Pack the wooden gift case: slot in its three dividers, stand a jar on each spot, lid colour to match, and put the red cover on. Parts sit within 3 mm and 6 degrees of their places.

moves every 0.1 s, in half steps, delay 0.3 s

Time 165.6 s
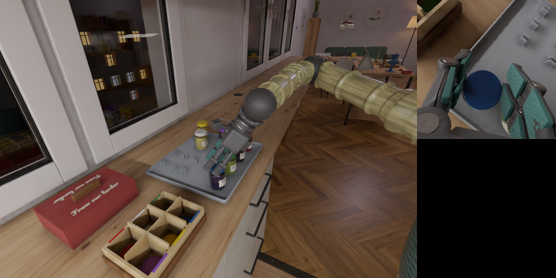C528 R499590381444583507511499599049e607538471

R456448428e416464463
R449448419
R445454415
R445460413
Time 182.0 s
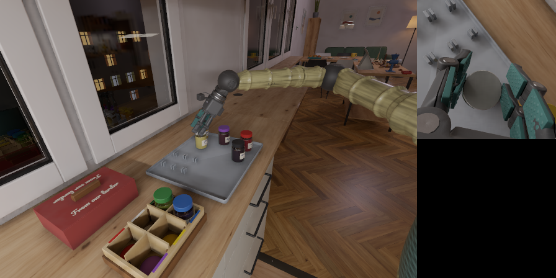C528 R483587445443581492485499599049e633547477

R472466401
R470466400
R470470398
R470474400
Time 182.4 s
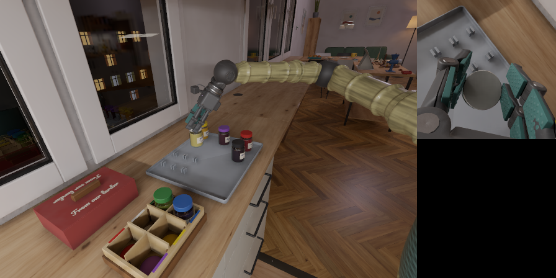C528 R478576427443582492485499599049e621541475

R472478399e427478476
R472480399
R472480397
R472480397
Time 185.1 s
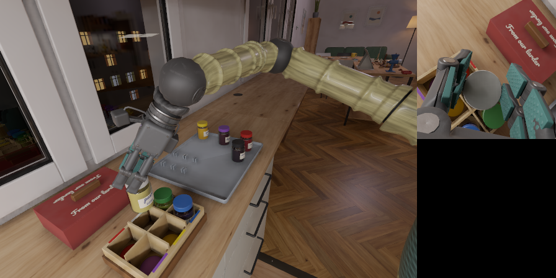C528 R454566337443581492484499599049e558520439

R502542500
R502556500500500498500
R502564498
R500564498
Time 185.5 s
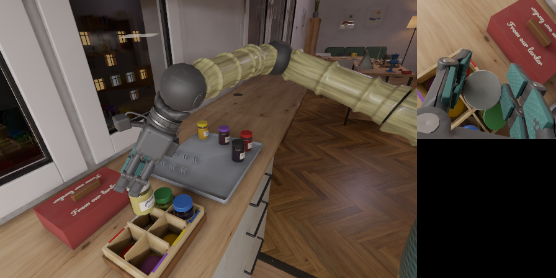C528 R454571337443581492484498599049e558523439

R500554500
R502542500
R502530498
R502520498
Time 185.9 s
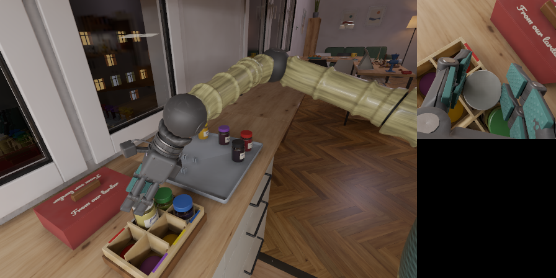C528 R453585337443582492484499599049e556529440

R502510500
hold
hold
hold
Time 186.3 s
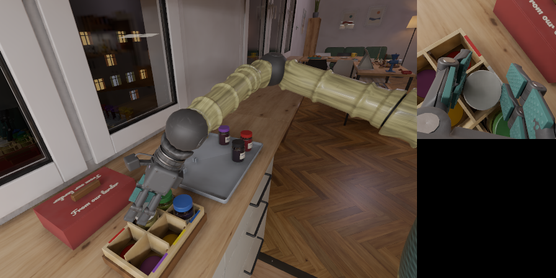C528 R454590337443582492484499599049e555531440

R500502500500500500510
R500502500500500500508e498508500
hold
hold
R500492498
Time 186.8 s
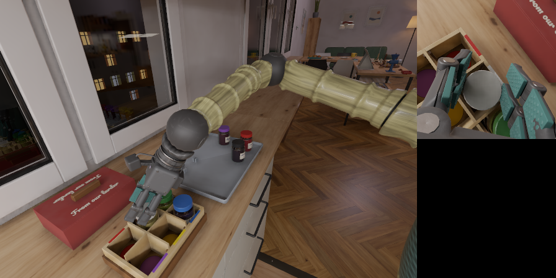C528 R454590337443582492484499599057e556532440

R500480498
R504472504
R511470513
R526472531
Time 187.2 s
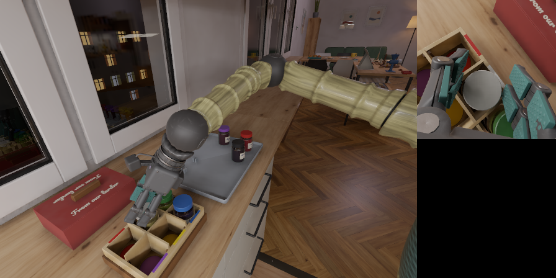C528 R454589337443582492484499599057e556531440

R543474554500502500500
R556480569e571504556
R562484577
R563488581500502498517
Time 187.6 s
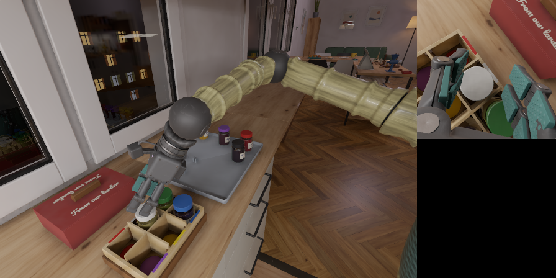C528 R458583342443582492484499599057e563528446

R563488581
R565490578
R567492580e597514547
R565492580502502498500e597522545
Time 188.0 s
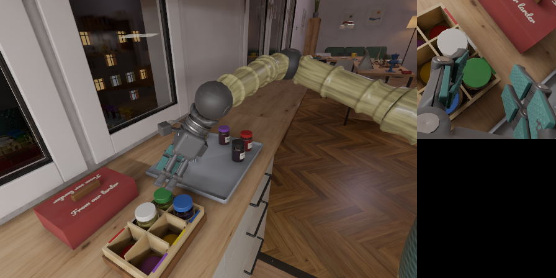C528 R471580360443582492486499599062e583529459

R563494581
R563494581500502498500
R565494580
R567496580500502500500
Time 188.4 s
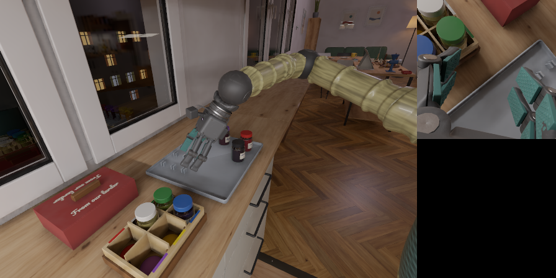C528 R485578378443582493486499599074e605534470

R565498580
R565498580502502498500
R565500578
R563500579500502498500
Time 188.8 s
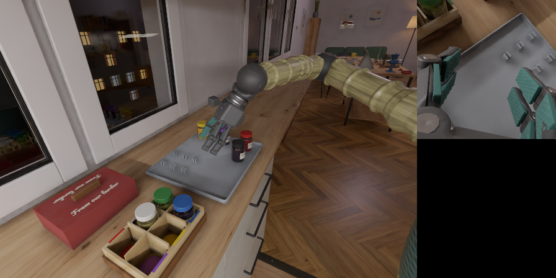C528 R500577396443582494488499599074e630539476

R563500581
R565502580500502498500
R565506578
R560510575
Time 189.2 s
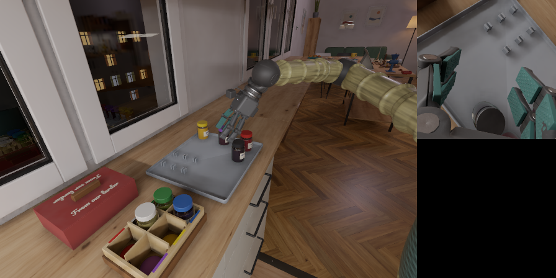C528 R514577415444582494489499599074e653546477

R556514571502502500500
R543516556
R526518533
R511514513
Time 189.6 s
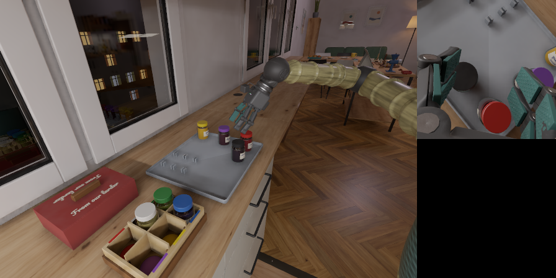C528 R527579432444583495489499599074e674555474

R502506504
hold
hold
hold
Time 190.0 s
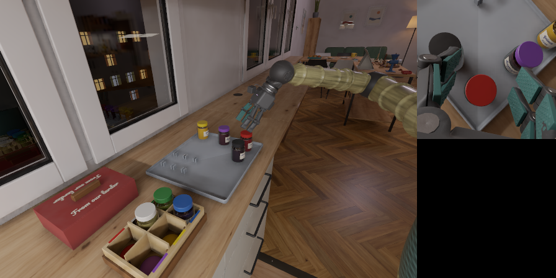C528 R533582439444583495490499599074e679558473

hold
hold
R498498496
hold
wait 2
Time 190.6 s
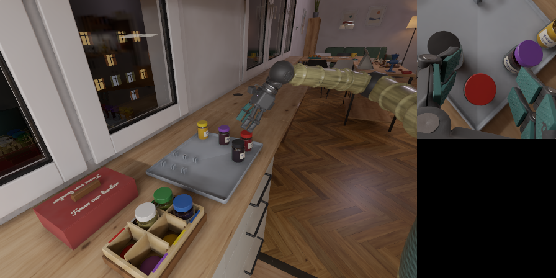C528 R533582439444583496490499599074e679558473

R502508500
R502518502500500500489
R500528502
R500534500
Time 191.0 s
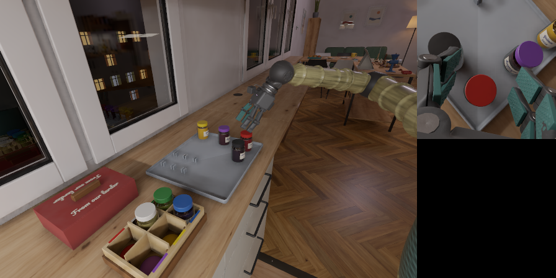C528 R532582439444583496490499599074e679558473

R500528498
R500518498
hold
R500502498
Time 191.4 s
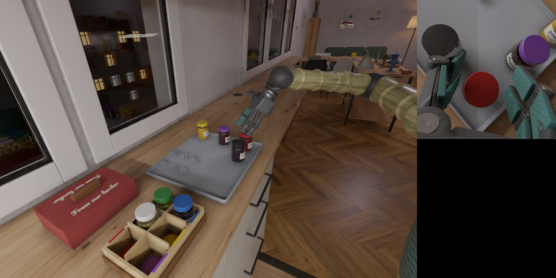C528 R532589439444583495490499599063e680559473

R500500498500500500471
hold
hold
hold
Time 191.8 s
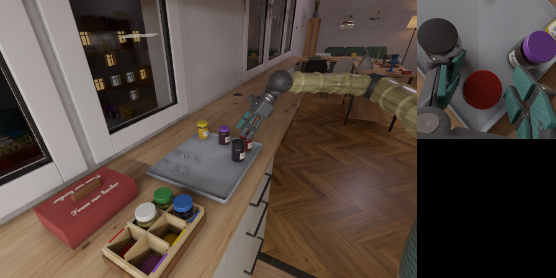C528 R532590439444583495490499599063e681559473

hold
hold
R500486498
R498468498
R496442494
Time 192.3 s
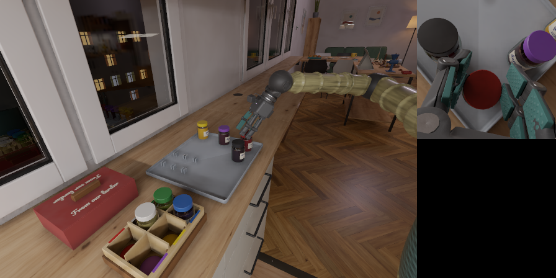C528 R533590439444583495490499599049e681559472

R489418487
R478408471
R468412458
R457422442e421458515
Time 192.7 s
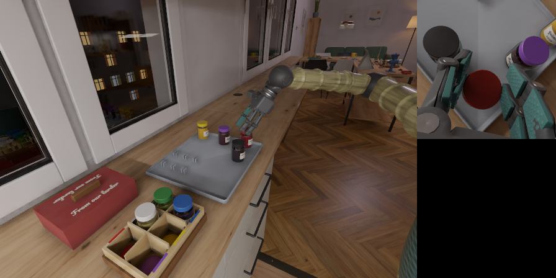C528 R532582439444583495490499599049e677557473

R450436433500500500500
R444450427
R440458423
R439468419
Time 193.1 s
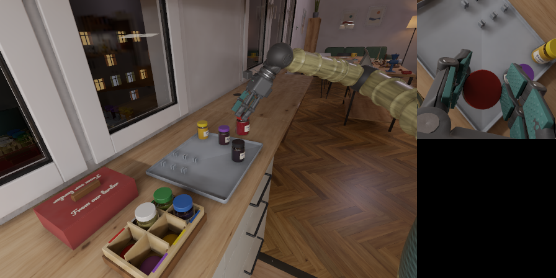C528 R524564428444583496490499599049e661548476

R437476415
R437484415
R437488415e399462486
R437492417
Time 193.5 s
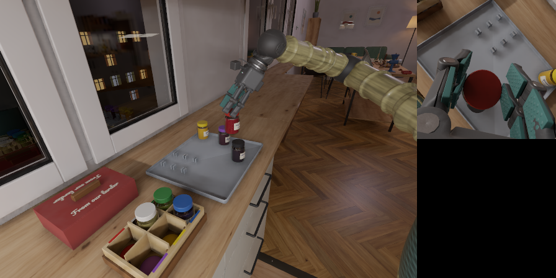C528 R511556411444583496490499600049e639536476

R437496417
R437500415
R437500415
R437504415e400474462
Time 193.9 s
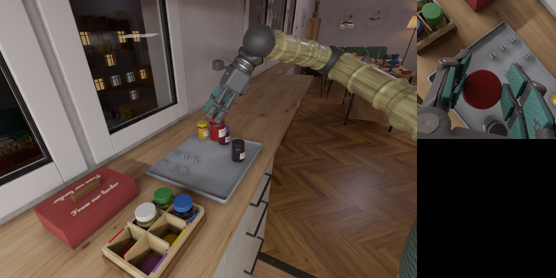C528 R497554392444583496490499600049e617527471

R437508417e402482460
R437510417
R437510417
R437512417500498500500
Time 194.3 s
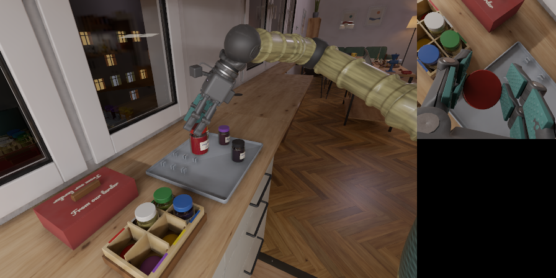C528 R483555374444583496490498600049e595520462

R437514417e411490443
R437516419e415494441
R437516419e418496439
R437518419
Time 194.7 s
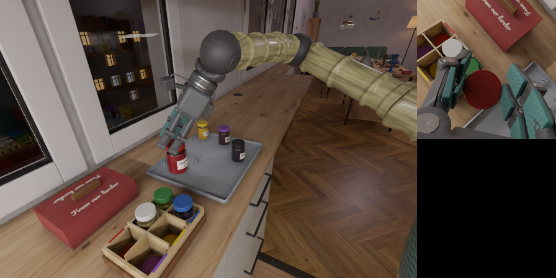C528 R469558355445583495490499599049e574516450

R439518421
R442520425
R448518435
R463512452
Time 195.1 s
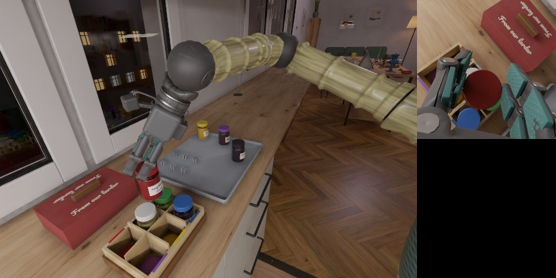C528 R455562336445583495490499599049e557515435

R478506471
R491502490
R498498500
hold
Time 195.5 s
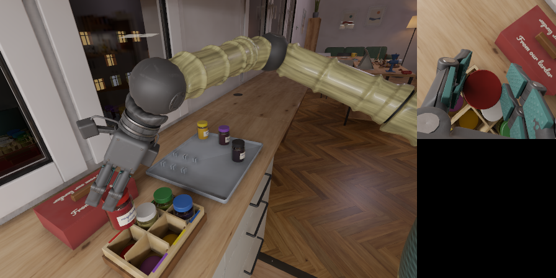C528 R446566323444583495490499599049e547515424

hold
hold
hold
R502498502
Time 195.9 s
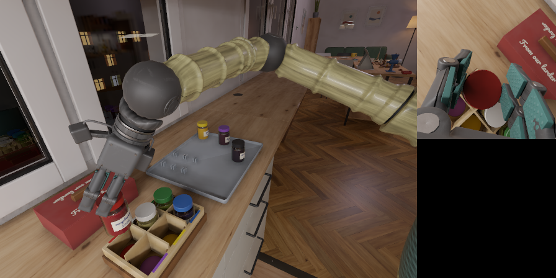C528 R445566322444583495489499599049e547516424

R502498502
Re498508502
hold
hold
hold
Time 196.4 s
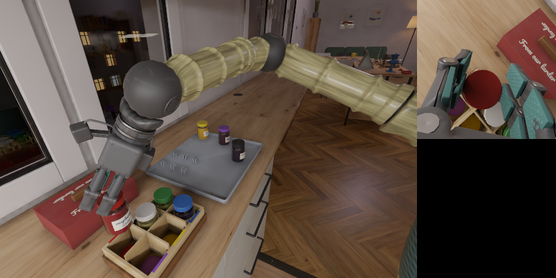C528 R445566323444583495489499599049e547516424

R502510500
R502524500
R502540498
R502554498
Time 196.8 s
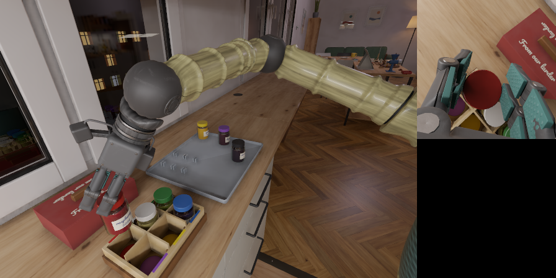C528 R445567323444583495490499599049e547517425

R502564498
R502566500
R502556500
R502544500
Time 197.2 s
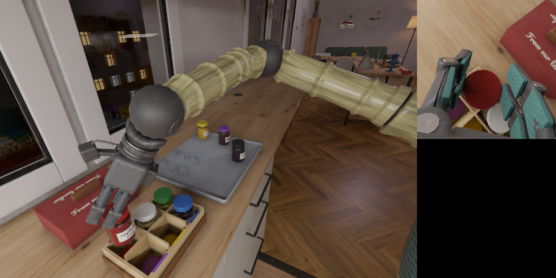C528 R445578323444583495490499599049e545522425

R502530498
R502520500
R502508500
hold
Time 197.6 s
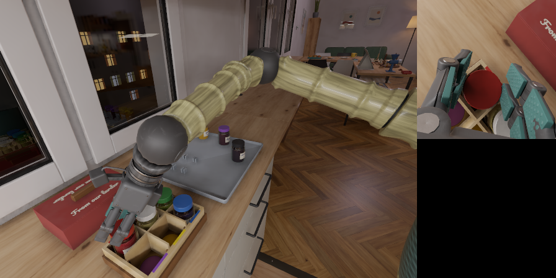C528 R445589323444583495489499599049e544527426

R500500500500500498500
hold
hold
R500502498500500500510
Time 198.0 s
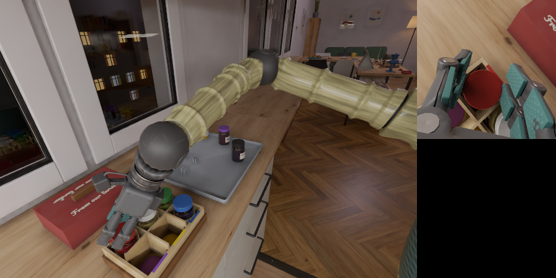C528 R445590323444583495489499599049e544527426

R500502498500500500508
hold
hold
R502496500
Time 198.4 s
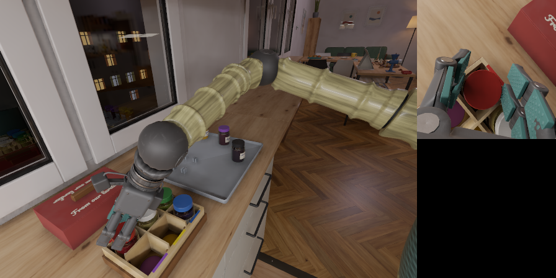C528 R445591323444583495489499599058e543527426

R500486500e502500502
R500474502e504494502
R507470512e510488507
R514470527500502500500e521486521
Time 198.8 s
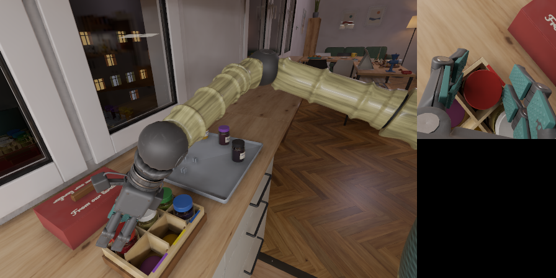C528 R445589323444583495489499599057e544527426

R527476553e540490542
R540480576500504500500e557494559
R547484591500506500500e568498566
R547484593500508500517e574498568
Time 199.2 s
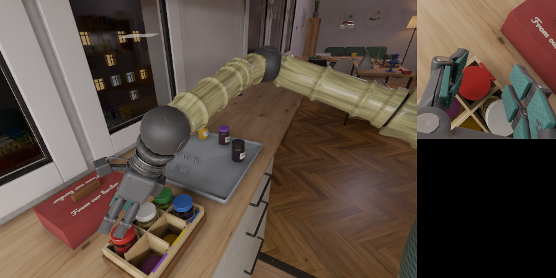C528 R449583329444583496490499600057e549524431

R547488595500508500500e578502566
R547492595500508500500e580504562
R550492597500510500500e581506557
R549492595502510498500e583506555
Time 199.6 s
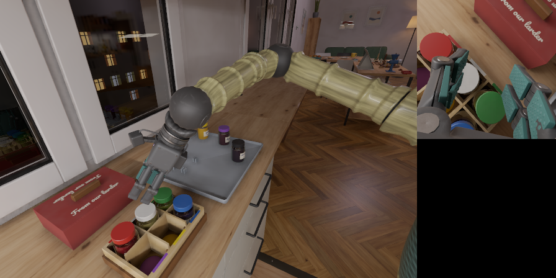C528 R459580350444583498496499600069e565524446

R547494595502510498500e583512551
R547494595500510500500
R549496595500508500500
R550494597502508500500
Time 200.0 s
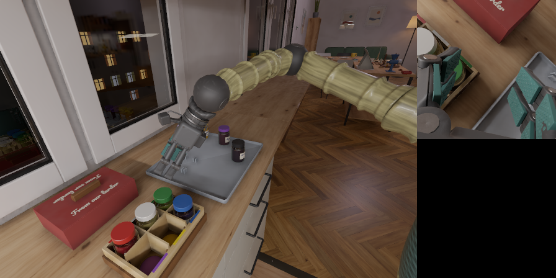C528 R469578372444583503503499600074e584527459

R547494595502510500500
R547496593500510498500e588524533
R549498595500508498500e588532529
R550500597500510500500
